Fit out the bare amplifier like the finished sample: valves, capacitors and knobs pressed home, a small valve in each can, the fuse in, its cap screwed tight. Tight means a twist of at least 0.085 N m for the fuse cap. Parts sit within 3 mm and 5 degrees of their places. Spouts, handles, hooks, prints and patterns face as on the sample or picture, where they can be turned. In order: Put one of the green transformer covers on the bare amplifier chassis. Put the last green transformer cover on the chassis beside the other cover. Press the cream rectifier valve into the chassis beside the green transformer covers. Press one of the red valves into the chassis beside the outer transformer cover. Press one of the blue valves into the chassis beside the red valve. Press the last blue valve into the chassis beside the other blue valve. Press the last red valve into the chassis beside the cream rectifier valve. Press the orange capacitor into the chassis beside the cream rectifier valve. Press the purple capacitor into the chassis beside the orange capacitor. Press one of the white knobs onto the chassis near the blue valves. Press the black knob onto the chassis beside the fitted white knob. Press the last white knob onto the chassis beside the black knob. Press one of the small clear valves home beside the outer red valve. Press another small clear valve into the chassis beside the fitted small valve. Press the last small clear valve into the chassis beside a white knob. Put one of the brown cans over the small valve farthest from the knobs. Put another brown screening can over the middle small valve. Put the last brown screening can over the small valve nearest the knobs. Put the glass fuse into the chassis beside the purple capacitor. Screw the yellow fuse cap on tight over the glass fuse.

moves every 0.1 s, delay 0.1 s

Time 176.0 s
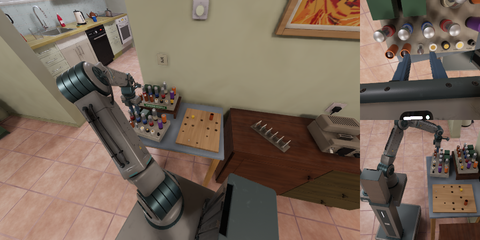C546 R430646407500600500594500465035e439546330 E433547

R555502510
R555506510500500500505
R555509509
R554510509
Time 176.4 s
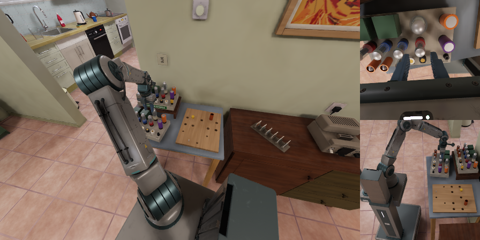C547 R453646411500600500594500465040e448544335 E433547

R554511509
R554511510
R554511510
R554511509
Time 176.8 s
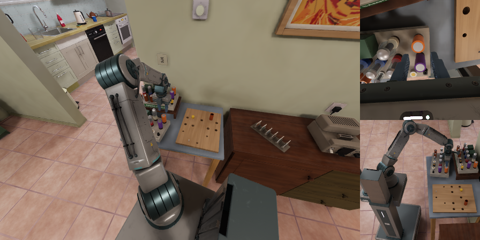C547 R475650415500600500594500465040e458546342 E433547

R555511509
R555510509
R554511510
R554511510
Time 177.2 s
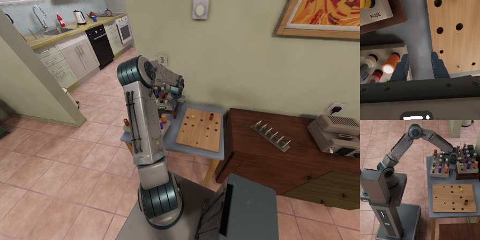C547 R498655419500600500594500465040e469550350 E433547

R554511509
R555511509e528519517
R554511509
R554511510
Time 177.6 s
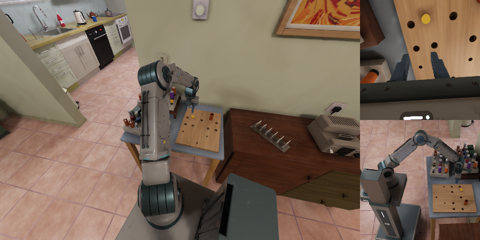C547 R520660423499600500594500465040e481557357 E433547

R554511510
R554511509
R554511509
R550512509
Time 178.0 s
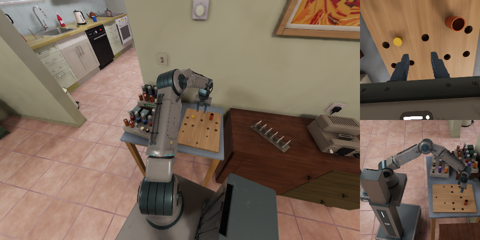C547 R542664427499600499594500465040e495568363 E433547

R543514507
R531514505
R519512503
R508508502
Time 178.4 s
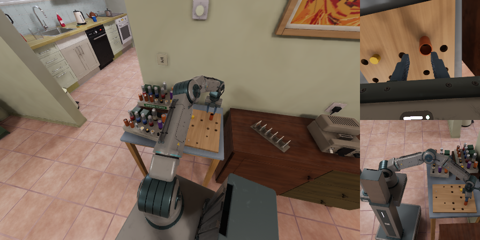C547 R560670430499600499594500465040e509580365 E433547

hold
hold
hold
hold
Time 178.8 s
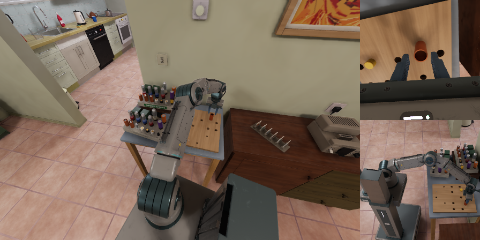C547 R562672430499600500594500465040e511582366 E433547

R501503499
R501508499
R501513499
R500515500
R500513500
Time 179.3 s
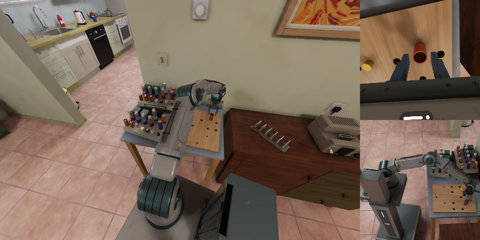C547 R562675430499600500594500465040e511583366 E433547

R500509500
R500504500
hold
hold
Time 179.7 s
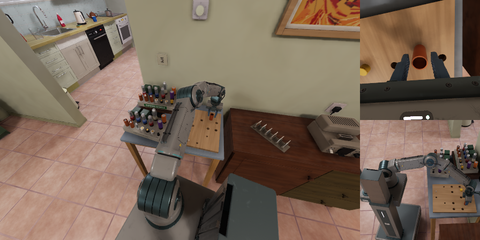C547 R563679430500600500594500465040e512586367 E433547

R500500500500500499460
hold
hold
hold
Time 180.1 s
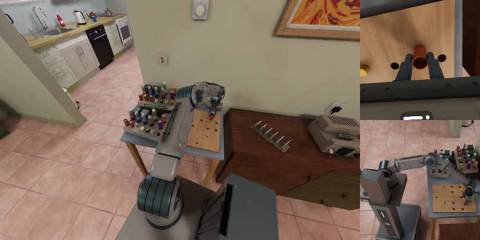C547 R563679430500600500594500465027e511586367 E433547

R500498500
R498492499
R493485498
R480477496
R466472493
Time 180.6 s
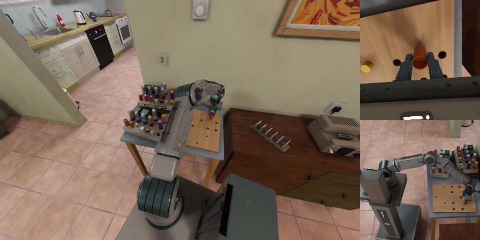C547 R561675429500600500594500465027e510583366 E433547

R454473491
R448478489500500501500
R446483488e460469488
R445485488
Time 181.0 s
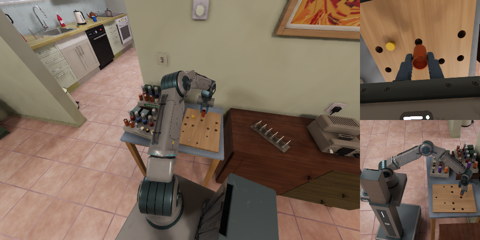C547 R542665426500600500594500465027e497568363 E433547

R444486488
R445486488
R445486488
R444486488
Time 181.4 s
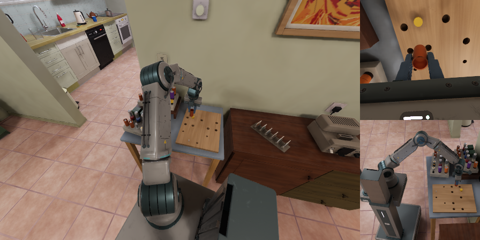C547 R519659421500600500594500465027e481557357 E433547

R444486488
R445486488
R445486488499500500500
R445486488
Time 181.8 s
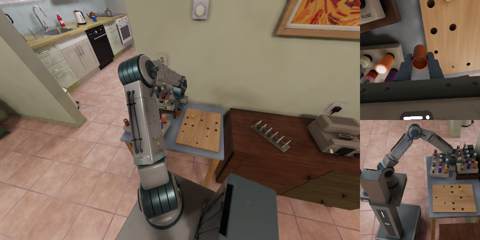C547 R496653416500600500594500465027e469548348 E433547

R444486488
R445486488
R445486488
R445486488
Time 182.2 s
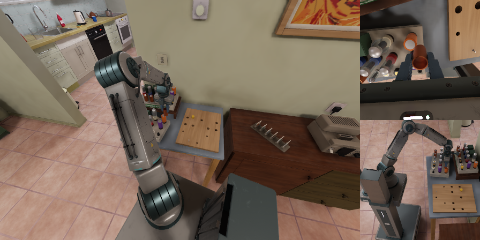C547 R473647411500600500594500465027e458543339 E433547

R444486488
R444488488
R444491488e477498482
R445495488
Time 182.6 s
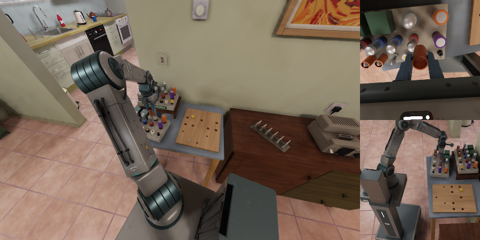C547 R450642406500600500594500465027e450540330 E433547

R447503488
R452512489
R463522492
R476529495
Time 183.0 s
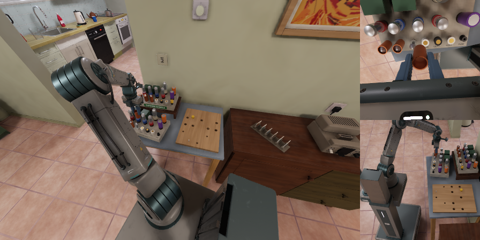C546 R429645401500600500594500465027e440542326 E433547

R488526498
R496518499
R500508500
hold
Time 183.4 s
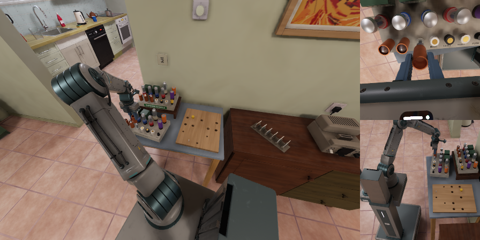C547 R425654400500600499594500465027e436547328 E433547

hold
hold
R500503500
R500507500
R500511500
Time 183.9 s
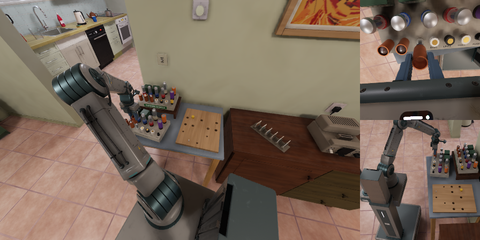C546 R425655400500600499594500465027e435547328 E433547

R500512500
R500517500
R500521500
R500523500
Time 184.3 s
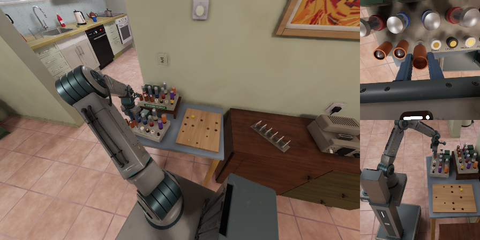C546 R425661400500600499594500465027e434549330 E433547

R501522500
R500518500
R500514500
R500509500
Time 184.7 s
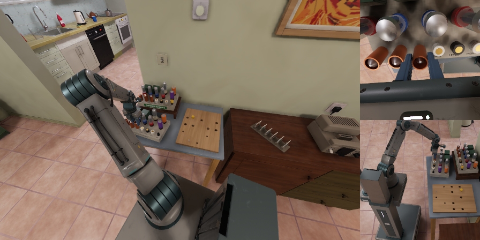C547 R425670400500600499594500465027e433554333 E433547

R500507499
R500507500
R500508500
R500508500
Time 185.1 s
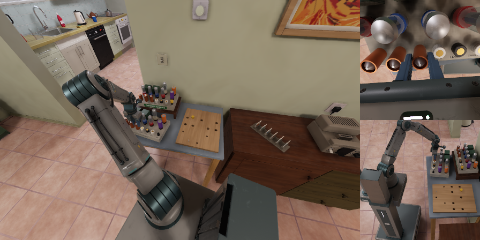C546 R425671401500600500594500465027e432555335 E433547

R500510500
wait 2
R500508500
R500505500
R500502500
R500499500
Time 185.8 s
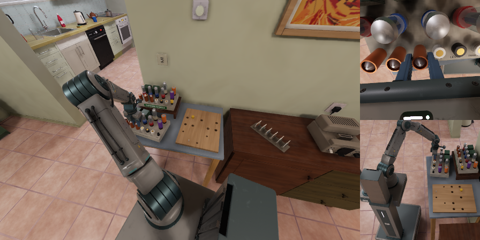C546 R425671401500600500594500465027e432555335 E433547

hold
hold
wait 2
R500499500500500500510
R500499500500500500508
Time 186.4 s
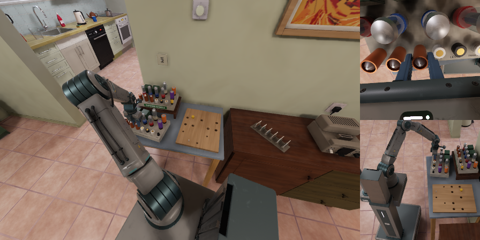C547 R425671400500600499594500465027e433555334 E433547

hold
hold
R500496500
R500489500
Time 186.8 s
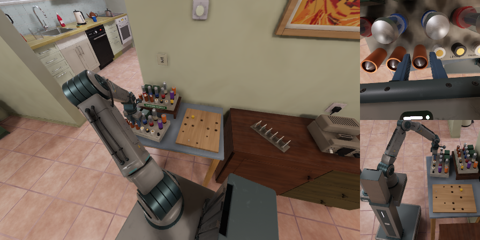C547 R425671400500600499594500465035e433555334 E433547

R500478500
R502468499
R510466497
R523472494
